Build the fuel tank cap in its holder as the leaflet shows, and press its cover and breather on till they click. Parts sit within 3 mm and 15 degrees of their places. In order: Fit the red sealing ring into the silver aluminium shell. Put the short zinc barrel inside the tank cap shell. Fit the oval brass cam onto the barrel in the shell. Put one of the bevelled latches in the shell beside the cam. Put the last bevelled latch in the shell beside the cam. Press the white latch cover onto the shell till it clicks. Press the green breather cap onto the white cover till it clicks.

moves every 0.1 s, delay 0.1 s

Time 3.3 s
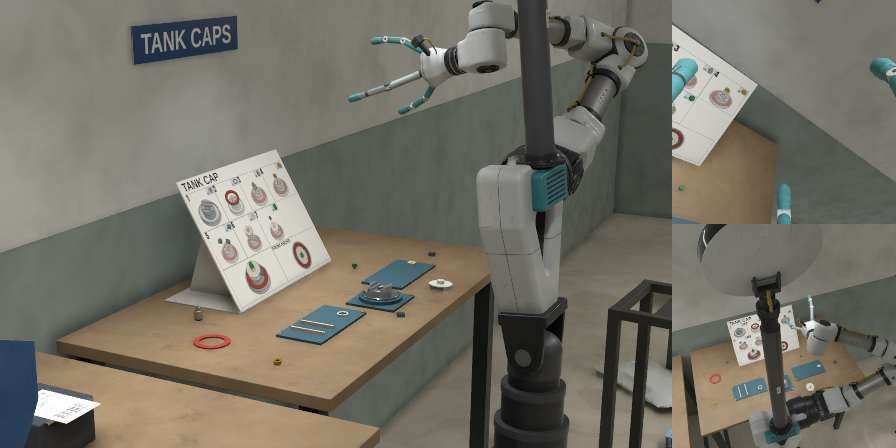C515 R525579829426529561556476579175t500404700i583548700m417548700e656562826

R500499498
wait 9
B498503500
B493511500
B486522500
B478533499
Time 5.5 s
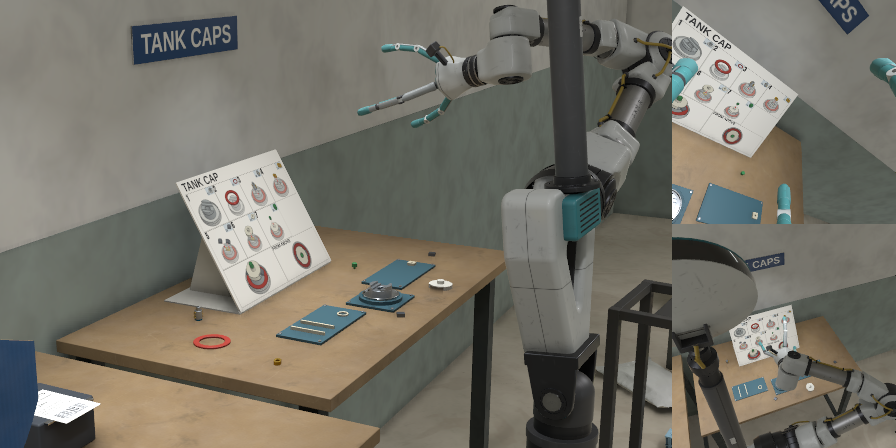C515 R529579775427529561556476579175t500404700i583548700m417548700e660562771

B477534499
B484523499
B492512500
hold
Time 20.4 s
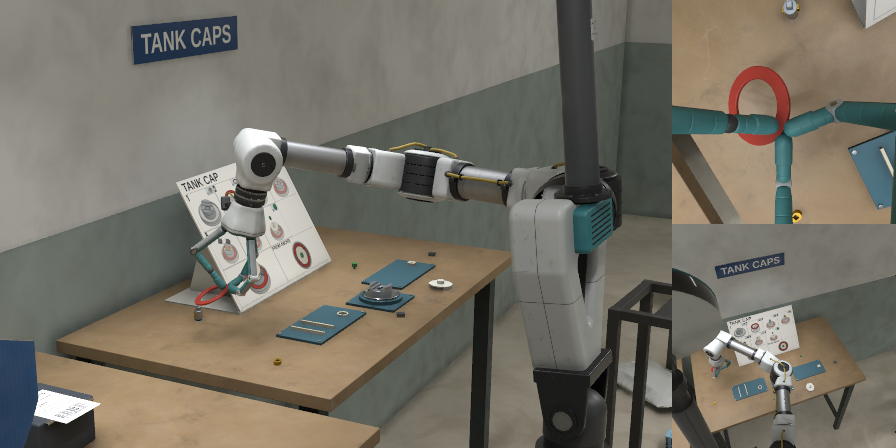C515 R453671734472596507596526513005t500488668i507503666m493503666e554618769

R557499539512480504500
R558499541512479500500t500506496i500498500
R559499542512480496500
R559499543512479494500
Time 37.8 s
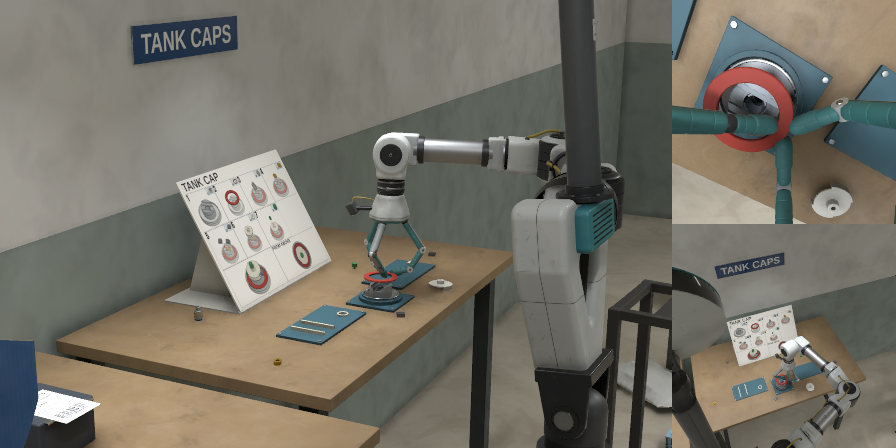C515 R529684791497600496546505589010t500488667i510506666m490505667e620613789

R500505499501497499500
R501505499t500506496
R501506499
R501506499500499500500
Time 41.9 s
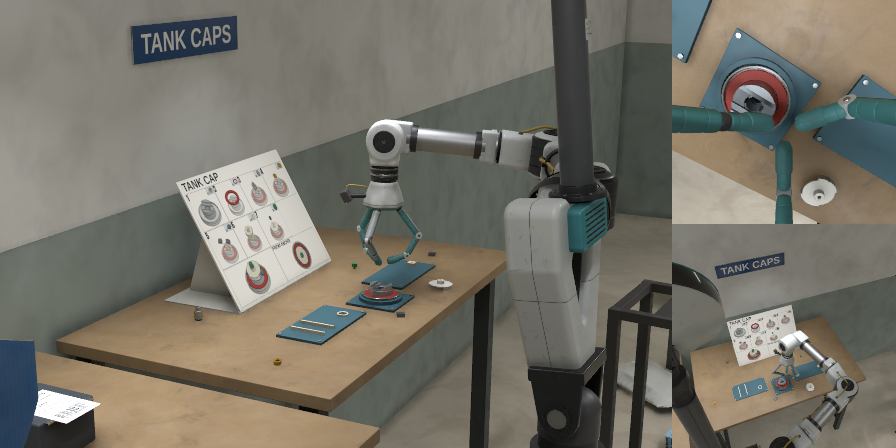C515 R526677793498600496542504591021t500483667i515509667m486508667e616612791

B510500501
B510500501
B511500501
B511500501
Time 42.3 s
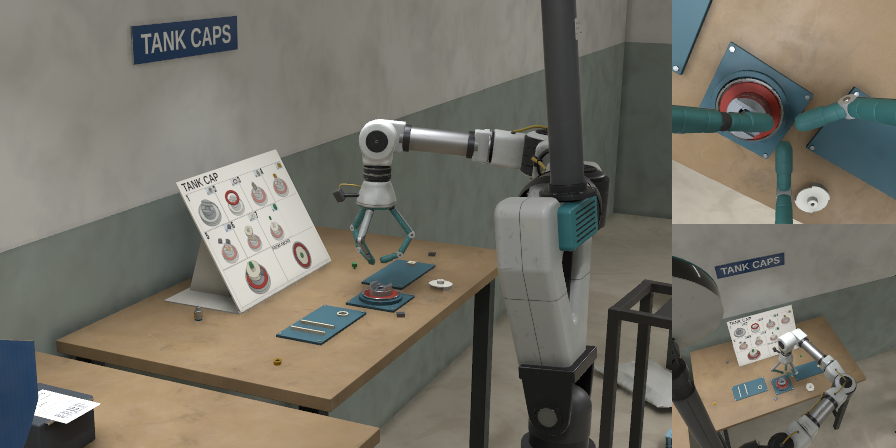C515 R522677795498600496542504591021t500483667i515509667m486508667e612612793

B511500501
B511501501
B511501501
B511500501
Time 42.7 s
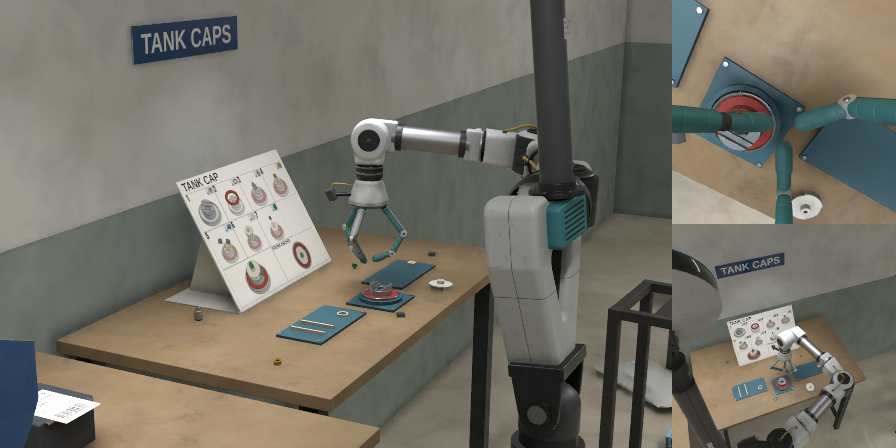C515 R518677797498600496542504591021t500483667i515509667m486508667e607612795

B511500500
B510500500
B509500501
B508500501
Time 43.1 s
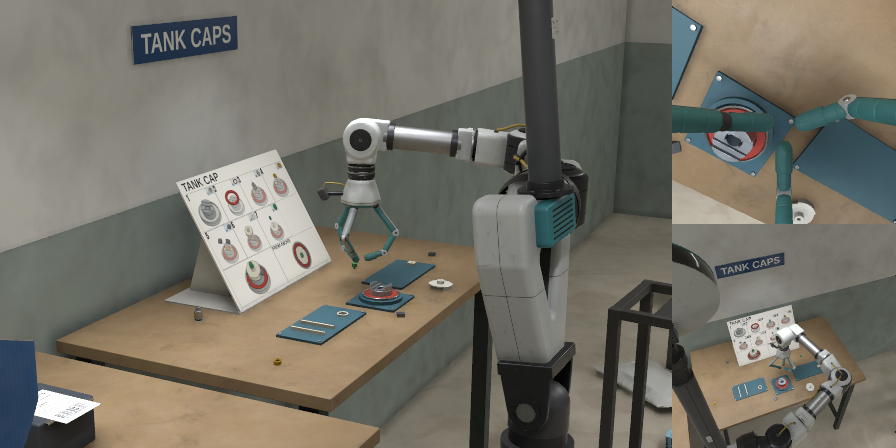C515 R514677798498600496542504591021t500483667i515509667m486508667e603612797

B507500501
B506500500
B505500500
B503500500
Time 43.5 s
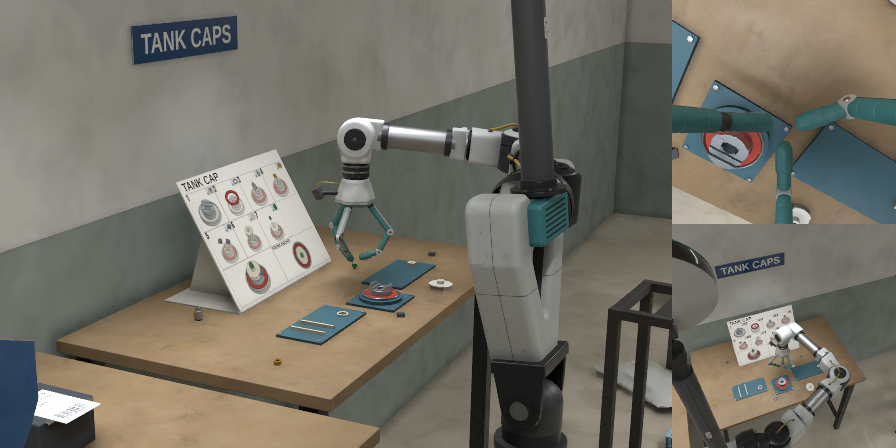C515 R511677800498600496542504591021t500483667i515509667m486508667e601612799

B502500500
hold
hold
hold
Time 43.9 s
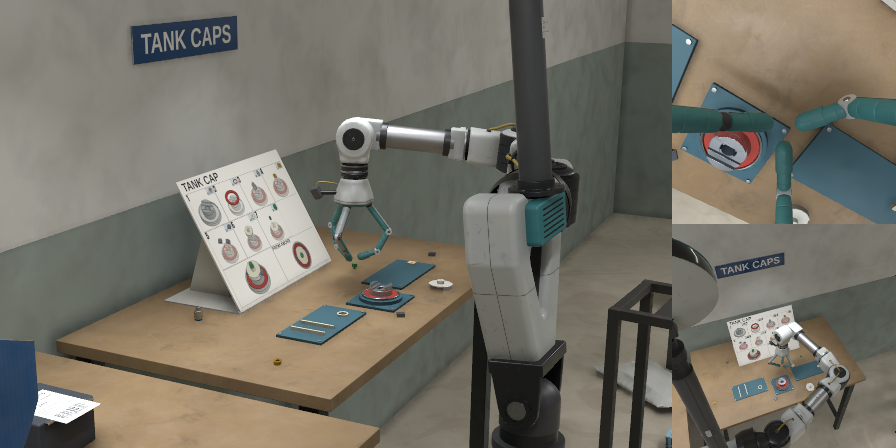C515 R511677800498600496542504591021t500483667i515509667m486508667e601612799

hold
hold
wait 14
R500492498
R499486498
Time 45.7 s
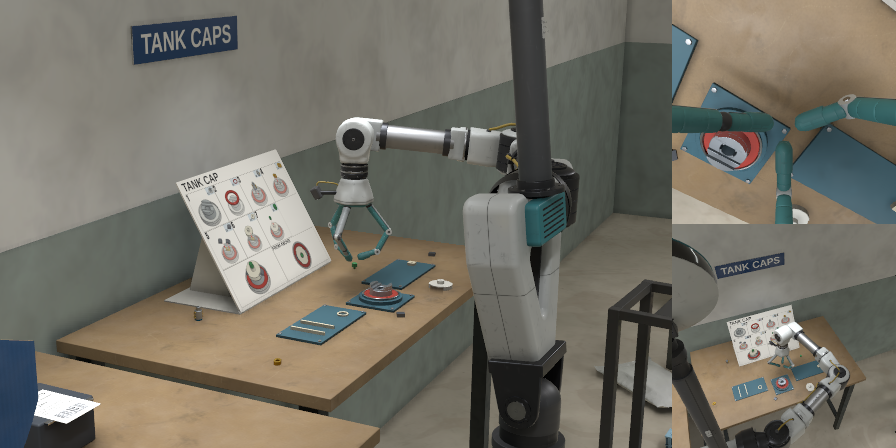C515 R511677800498600496542504591021t500483667i515509667m486508667e601612799

R494486495501500501500
R488491490502501501500
R477496482505502504500
R467499474509504507500
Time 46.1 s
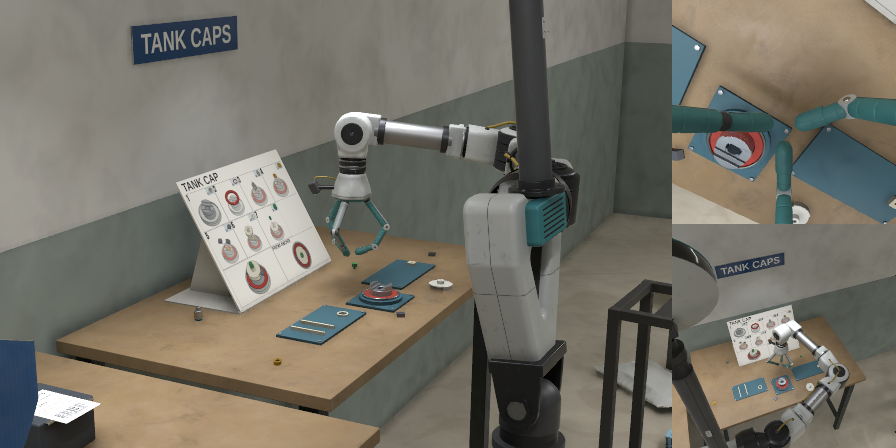C515 R508674798497600498542503591021t500483667i515509667m486508667e598611799

R459500468512506512500
R454501463514509516500
R451502462513510519500
R449503460511510520500e476501499
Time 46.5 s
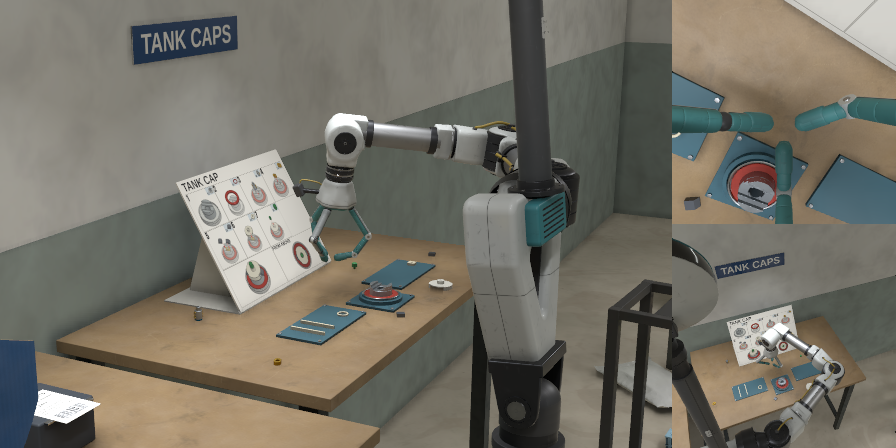C515 R493674789483598512550498587021t500483667i515509667m486508667e591611799

R446503460506510517500e465501497
R443502460501510513500e456501495
R441501460496511509500
R440502460494511508500
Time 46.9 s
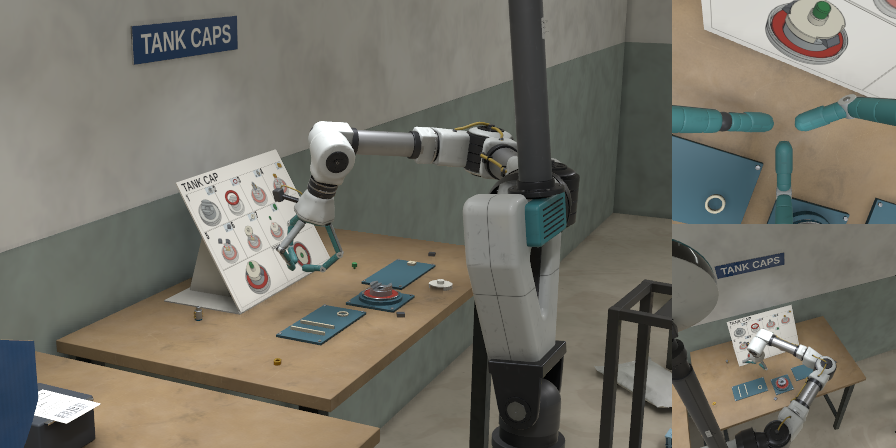C515 R475675777470594519559503581021t500483667i515509667m486508667e578611797

R440502460492510507500
R440503461492510507500
R440503461492510506500
R441504462493510506500
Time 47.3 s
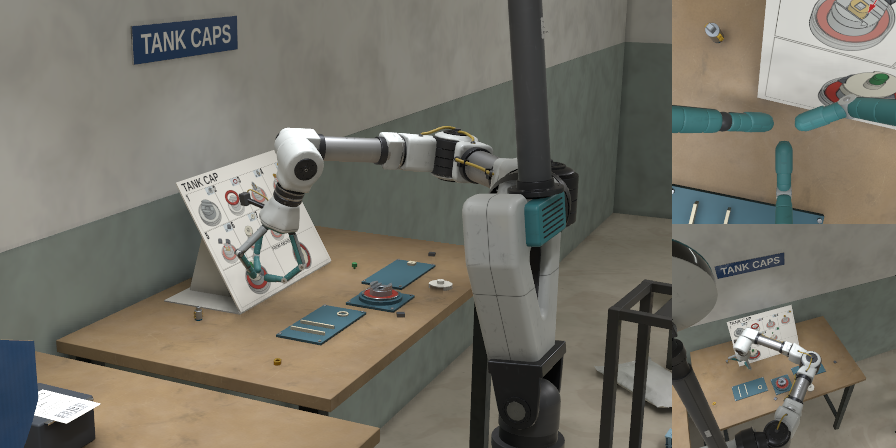C515 R455676765466593514567514573021t500483667i515509667m486508667e560613792

R445504464494508505500
R451506469496506504500
R463507477
R475508486
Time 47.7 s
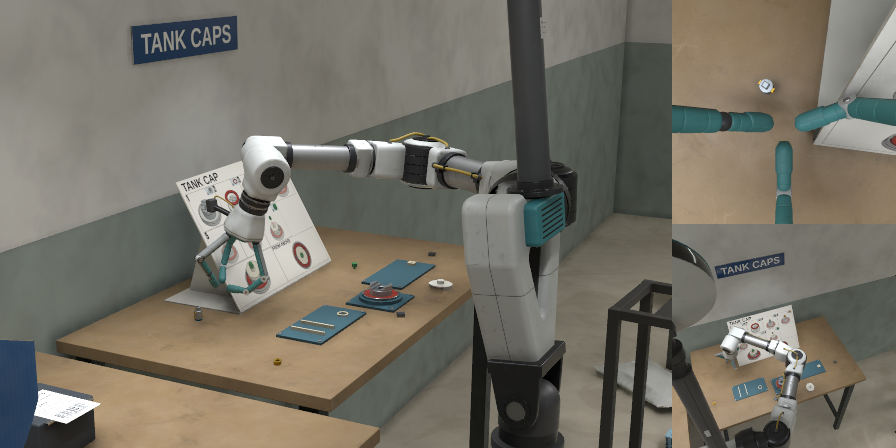C515 R439678754463592512572520566021t500483667i515509667m486508667e545615785

R487506493
hold
hold
hold
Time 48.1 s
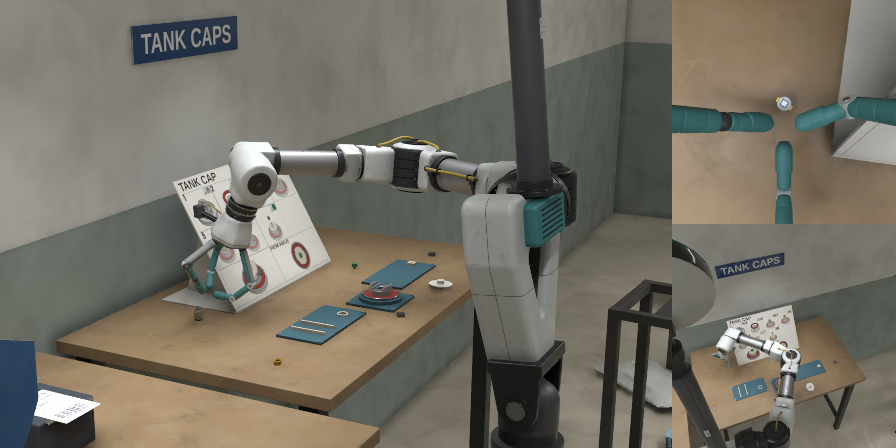C515 R435680753463592512572521566021t500483667i515509667m486508667e542616783

R498501500499500497500
R495503501498501494500
R492504502496501489500
R489506503495502485500
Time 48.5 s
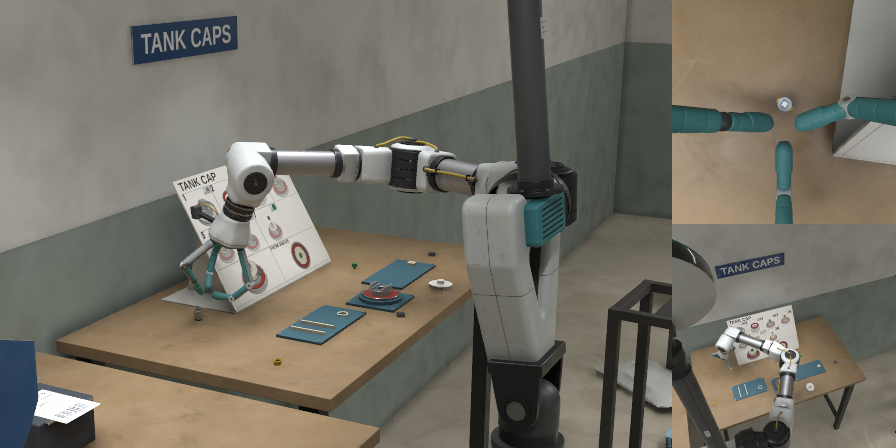C515 R434681753467594511574518565021t500483667i515508667m486508667e539616781

R488507503493502481500
R488509503492502479500i501500501
R490509502492502480500
R492509501494501482500
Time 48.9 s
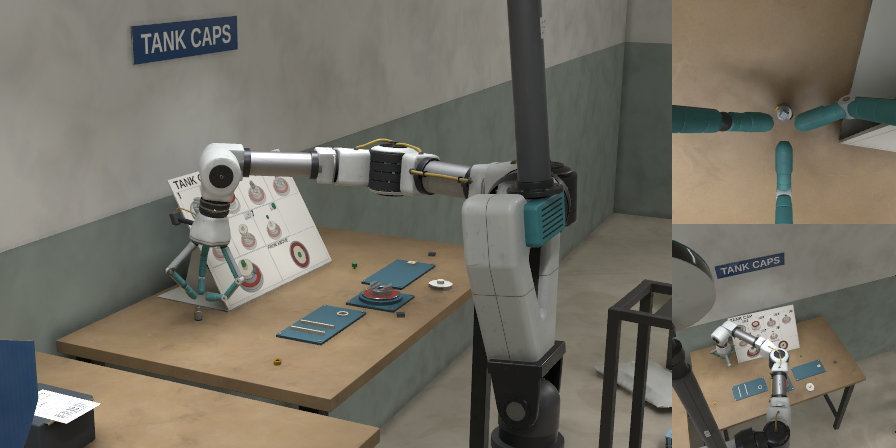C515 R432684754488599504578507562021t500483667i515508668m486508667e527616770

R495510500496501488500
R498511499497500493500
R500512499499500497500
R501512499
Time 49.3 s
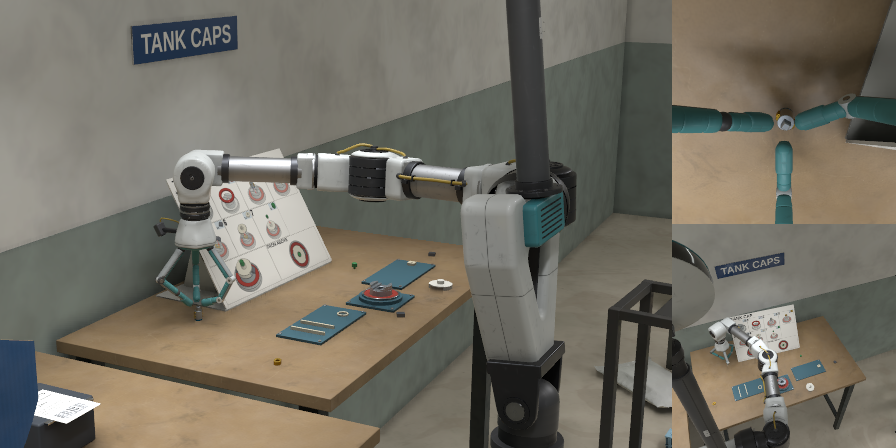C515 R431688754500600500579500562021t500483667i515508668m486508667e521617763

R500508499
hold
hold
hold
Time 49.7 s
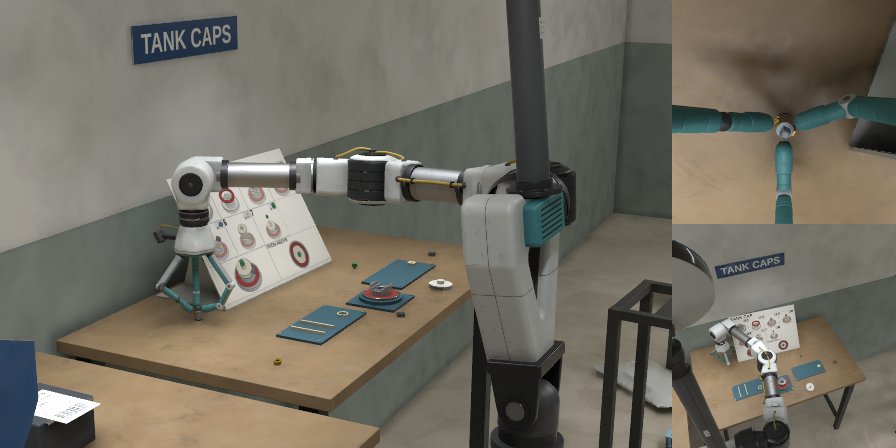C515 R431690754500600500579500562021t500483667i515508668m486508667e521618763

Rt500503500i497499500m502499500
Rt500505500i495498500m504498500
R501499498t500505500i495498500m504498500
Rt500505500i495497500m504498500
Rt500505500i495497500m504497500
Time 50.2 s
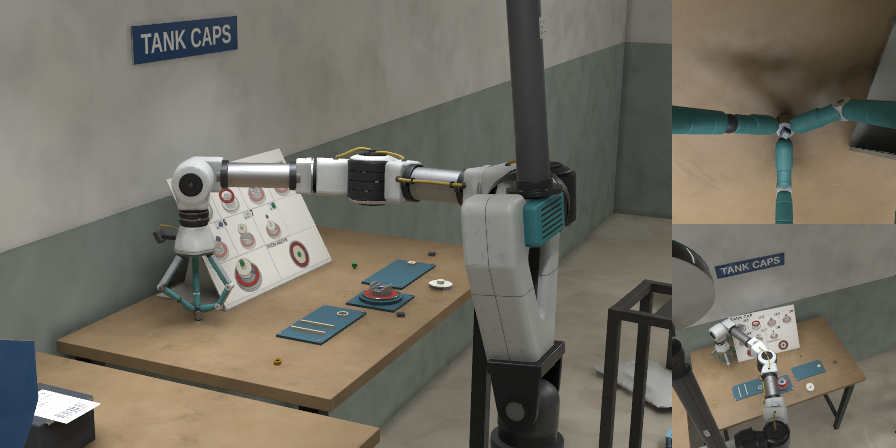C515 R431690754500600500579500562010t500489667i510506668m490506667e521618763

Rt500505500i500500499m500500501
Rt500501500i500500499m500501500
Rt500502498i497498498m503499498
Ri496498498m504498498
